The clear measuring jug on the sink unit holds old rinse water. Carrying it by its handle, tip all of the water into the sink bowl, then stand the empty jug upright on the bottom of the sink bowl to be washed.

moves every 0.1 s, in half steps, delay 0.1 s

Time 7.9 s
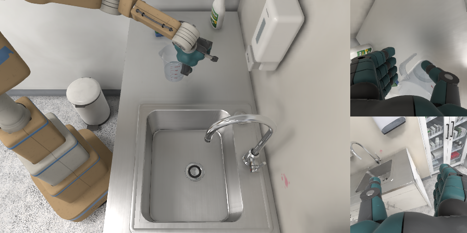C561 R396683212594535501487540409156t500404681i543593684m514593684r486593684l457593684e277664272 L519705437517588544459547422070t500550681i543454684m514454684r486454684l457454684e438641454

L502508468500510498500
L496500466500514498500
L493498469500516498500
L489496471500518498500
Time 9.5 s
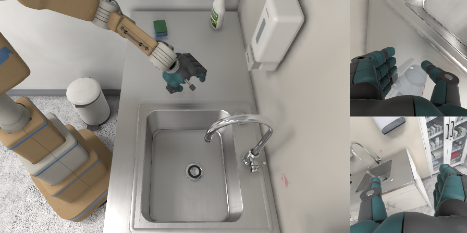C561 R396683212594535501487540409156t500404681i543593684m514593684r486593684l457593684e277664272 L511709412536587532429548449071t500550681i543454684m514454684r486454684l457454684e429654450

L470496481498516500500
L470496483498516500500
L468498485500516500500
L468498485500518500500
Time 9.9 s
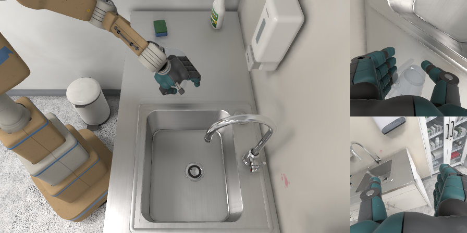C561 R396683212594535502487540409156t500404681i543593684m514593684r486593684l457593684e277664272 L505709408540588527423548459071t500550681i543454684m514454684r486454684l457454684e425656453

L466496488500516500500
L464496488500516500500
L469496489500514500500
L485486496500504500500
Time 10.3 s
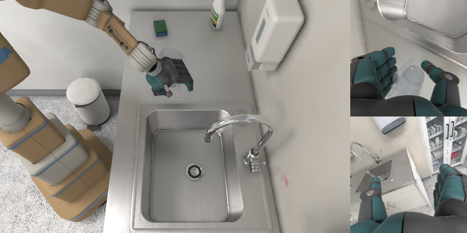C561 R396683212594535502487540409156t500404681i543593684m514593684r486593684l457593684e277664272 L498709404543588522418548470071t500550681i543454684m514454684r486454684l457454684e420657456

L502472502500494500500
L508450501498490500500
L502432498498492500500
L493420495500494500500
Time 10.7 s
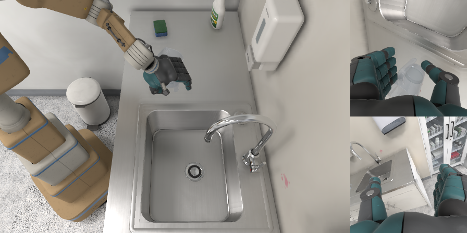C561 R396683212594535501487540409156t500404681i543593684m514593684r486593684l457593684e277664272 L497703404543588522418548468071t500550681i543454684m514454684r486454684l457454684e422655457

L483416494500496498500t500497500i500503500m500503500r500503500l500503500
L477420490494492485500t500492500i500508500m500508500r500508500l500508500
L472428485489486473500t500488500i500512500m500512500r500512500l500512500
L466446480482482468500t500488500i500512500m500512500r500512500l500512500
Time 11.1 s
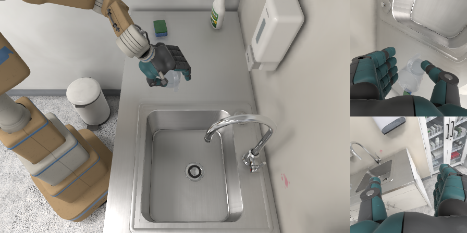C561 R396683212594535502487540409156t500404681i543593684m514593684r486593684l457593684e277664272 L496688402545587522421550465068t500549681i543455684m514455684r486455684l457455684e429645461

L461466474474476467500t500487500i500512500m500512500r500512500l500512500
L461482472470472469500t500497499i500501500m500501500r500501500l500501500
L461494476469468473500t500489497i500504499m500504499r500504499l500504499
L466504484467464477500t500495500i500504500m500504500r500504500l500504500
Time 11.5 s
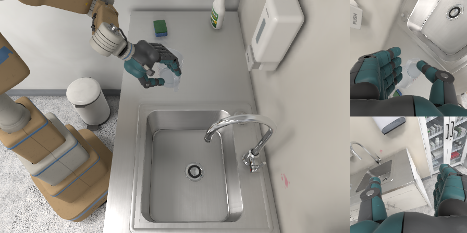C561 R396683212594534501487540409156t500404681i543593684m514593684r486593684l457593684e277664272 L488678396563576517444559442042t500536681i543469684m514469684r486469684l457469684e421654459

L469512491468462481500t500494498i500503499m500503499r500503499l500503499
L470518499472460483500t500486497i500507499m500507499r500507499l500507499
L470524503474458485500t500500501i500501500m500501500r500501500l500501500
L473530509478456486500t500493499i500503500m500503500r500503500l500503500
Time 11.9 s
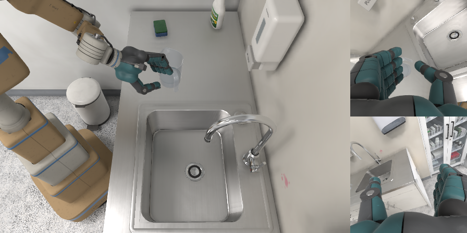C561 R396683212594535501487540409156t500404681i543593684m514593684r486593684l457593684e277664272 L481680394569570519473549417031t500529679i543472683m514472683r486472683l457472683e403671448

L475536513480454486500t500504502i500499501m500499501r500499501l500499501
L476542517484454484500
L478546519488454481500
L484552522489454477500i500499500m500499500r500499500l500499500
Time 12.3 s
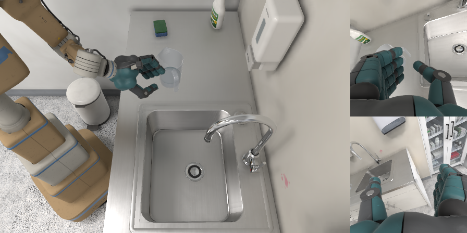C561 R396683212594535501487540409156t500404681i543593684m514593684r486593684l457593684e277664272 L475688396567567532509536407028t500528680i543474683m514474683r486474683l457474683e384680433

L493556525493458473500
L503554526495468470500
L511548525497476470500
L514534521499486476500
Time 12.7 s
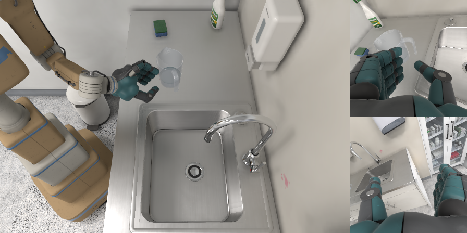C561 R396683212594534501487540409156t500404681i543593684m514593684r486593684l457593684e277664272 L474700401567556549543525413031t500530680i543473683m514473683r486473683l457473683e370682423

L512522515498494484500
L505510508
L500502504
hold
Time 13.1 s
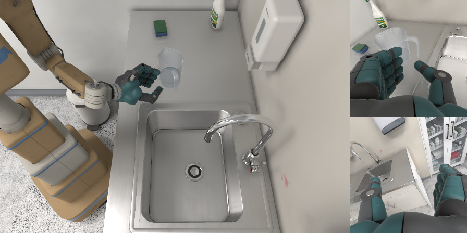C561 R396683212594534501487540409156t500404681i543593684m514593684r486593684l457593684e277664272 L476706404570547554552518417031t500530680i543473683m514473683r486473683l457473683e368682423

hold
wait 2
L502500504
L505500506
hold
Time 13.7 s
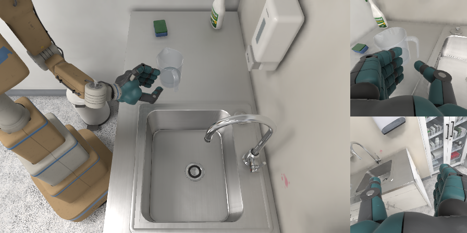C561 R396683212594534502487540409156t500404681i543593684m514593684r486593684l457593684e277664272 L476706404570548553552518416031t500530680i543473683m514473683r486473683l457473683e368682423

hold
hold
L510502497500496500500
L521508494500492500500
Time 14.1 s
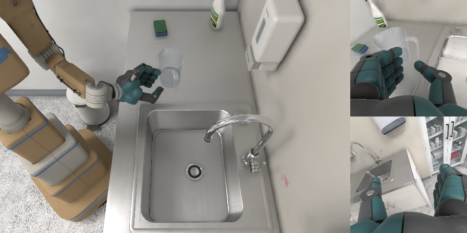C561 R396683212594534502487540409156t500404681i543593684m514593684r486593684l457593684e277664272 L477706404570548553552518416031t500530680i543473683m514473683r486473683l457473683e369682424

L542516493500490500500
L554524498500490500500
L557528508
L550528517
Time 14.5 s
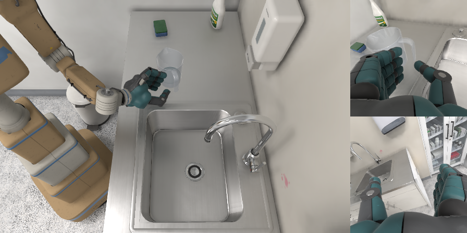C561 R396683212594534501487540409156t500404681i543593684m514593684r486593684l457593684e277664272 L485710403566547558558518420031t500530680i543473683m514473683r486473683l457473683e382682421

L540522518
L530516513
L525512509
L523512508
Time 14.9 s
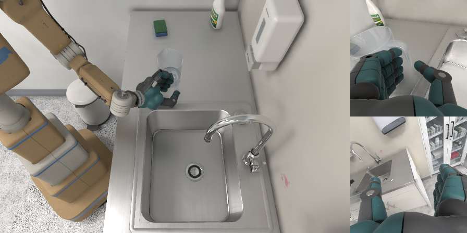C561 R396683212594534501487540409156t500404681i543593684m514593684r486593684l457593684e277664272 L494716406566547559558518421031t500530680i543473683m514473683r486473683l457473683e391681424

L519510508
L515508508t500497500i500503500m500503500r500503500l500503500
L505502508t500495500i500505500m500505500r500505500l500505500
L497498508
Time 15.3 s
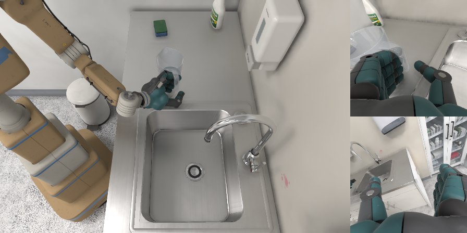C561 R396683212594534502487540409156t500404681i543593684m514593684r486593684l457593684e277664272 L499718407566547559558518421031t500529680i543473683m514473683r486473683l457473683e396680425

L495496507t500495500i500505500m500505500r500505500l500505500
L495496507t500495500i500505500m500505500r500505500l500505500
L496496504t500495500i500505500m500505500r500505500l500505500
L496496504t500495500i500505500m500505500r500505500l500505500
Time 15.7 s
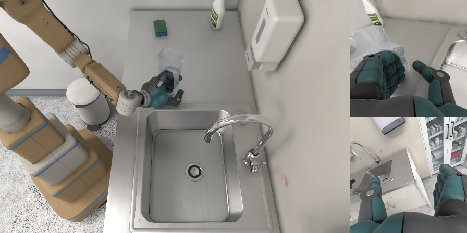C561 R396683212594534501487540409156t500404681i543593684m514593684r486593684l457593684e277664272 L498718408566547558558518420019t500524680i543479683m514479683r486479683l457479683e395680426

Lt500495500i500505500m500505500r500505500l500505500
Lt500495500i500505500m500505500r500505500l500505500
Lt500495500i500505500m500505500r500499500l500505500
Lt500495500i500505500m500499500l500505500
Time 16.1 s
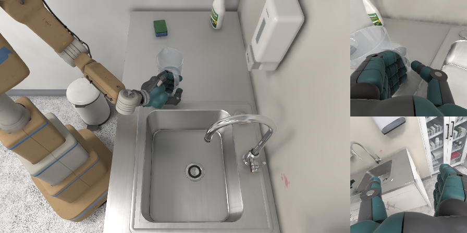C561 R396683212594534502487540409156t500404681i543593684m514593684r486593684l457593684e277664272 L498718408566547558558518420009t500519680i543485684m514485684r486485684l457485684e395680426

L498498502t500501500i500505500m500499500l500505500
L498498502t500501500i500506500l500506500
hold
hold
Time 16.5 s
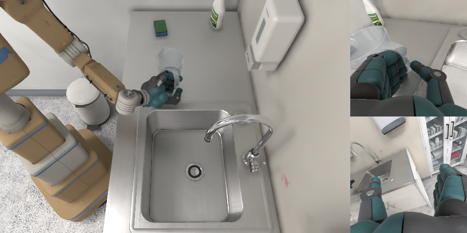C561 R396683212594534501487540409156t500404681i543593684m514593684r486593684l457593684e277664272 L498718408566547558558518420007t500519681i543486684m514486684r486486684l457486684e395680426

hold
Li500506499l500506499
hold
hold
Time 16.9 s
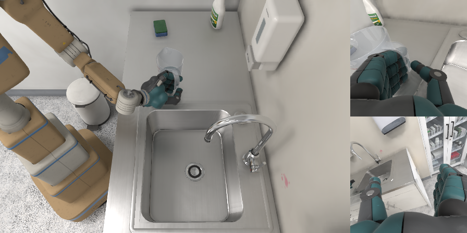C561 R396683212594534501487540409156t500404681i543593684m514593684r486593684l457593684e277664272 L498718408566547558558518420007t500519681i543486684m514486684r486486684l457486684e395680426

hold
Lt500495498i500503499m500503499r500503499l500503499
Lt500485494i500507497m500507497r500507497l500507497
Lt500477489i500511496m500511496r500511496l500511496
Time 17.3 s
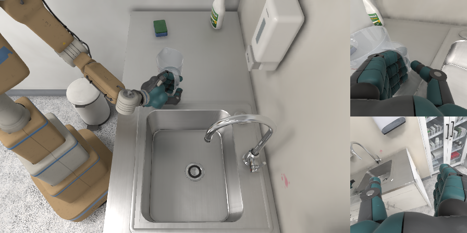C561 R396683212594534501487540409156t500404681i543593684m514593684r486593684l457593684e277664272 L498718408566547558558518420007t500519681i543486684m514486684r486486684l457486684e395680426

Lt500475487i500511495m500511495r500511495l500511495
Lt500476489
Lt500477489
hold
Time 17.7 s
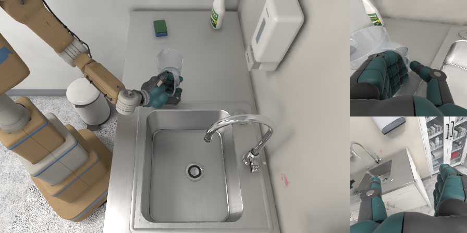C561 R396683212594534501487540409156t500404681i543593684m514593684r486593684l457593684e277664272 L498718408566547558557518420003t500517680i543488683m514488683r486488683l457488683e395680426

L496496502
R498496502
hold
hold
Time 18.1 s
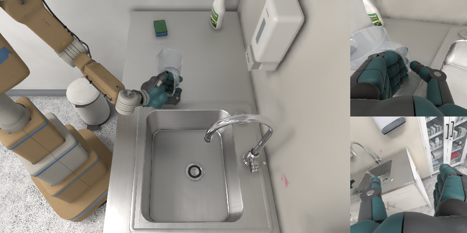C561 R396683212594534501487540409156t500404681i543593684m514593684r486593684l457593684e277664272 L498718408566547558557518420003t500517680i543488683m514488683r486488683l457488683e394680426

L498492502
L498484502
L498470502
L498458502
